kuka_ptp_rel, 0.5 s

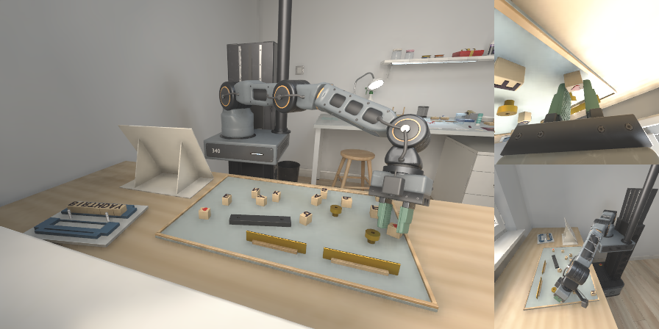R joints -54 82 25 -26 64 -83, 516 509 36, 42 -9 -90, 51 84 16, 24. Torso joints 458. Base. Camera 996 361 312, -89 -31 -33, -32 95 -1

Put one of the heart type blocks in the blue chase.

PTP_REL {A1 0.88, A2 -9.17, A3 11.10, A4 -0.34, A5 -1.81, A6 0.50}
GRIP(0.0)
